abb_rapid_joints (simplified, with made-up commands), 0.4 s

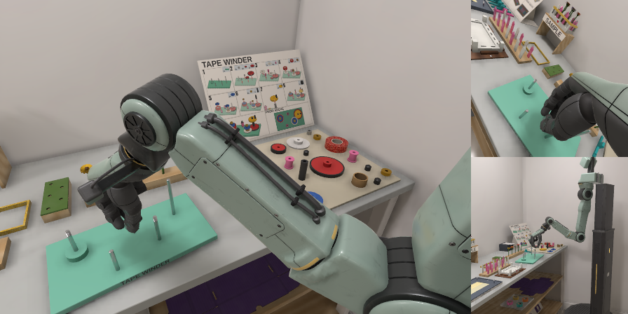R joints -55 2 123 -8 -89 11, 363 385 129, 0 -1 -100, 75 66 0, 7, tips 20 43 149, 30 67 149, 8 72 150, -14 52 67. Torso joints 737. Base. Camera -12 271 483, 82 -18 -54, -21 -98 0
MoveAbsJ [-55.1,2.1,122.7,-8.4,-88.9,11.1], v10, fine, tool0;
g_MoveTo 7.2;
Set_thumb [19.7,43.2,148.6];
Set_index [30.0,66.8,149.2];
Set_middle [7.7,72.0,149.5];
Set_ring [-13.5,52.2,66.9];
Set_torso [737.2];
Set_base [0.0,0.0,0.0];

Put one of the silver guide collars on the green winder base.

MoveAbsJ [-58.9,3.2,116.3,-8.6,-83.3,12.6], v150, fine, tool0;
g_MoveTo 0.0;
Set_thumb [19.2,52.3,146.0];
Set_index [30.1,64.8,148.5];
Set_middle [7.5,65.9,147.2];
Set_ring [-13.5,51.5,67.4];
Set_base [-0.1,0.0,0.0];
